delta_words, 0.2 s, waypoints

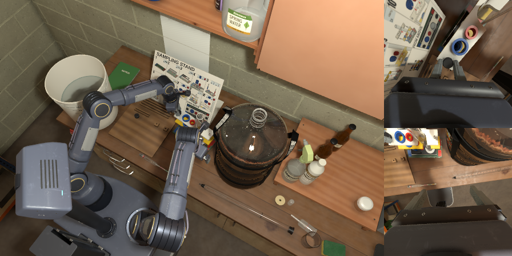R -12 1086 453, 10 98 14, 83 0 -56, 109. L -100 1263 761, 20 98 -2, -11 0 -99, 27. Base. Camera 1448, -2 89 46, 100 2 0

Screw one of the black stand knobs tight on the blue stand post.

R right 0 L right 1 away 1 cw 19 close 10 B500500500
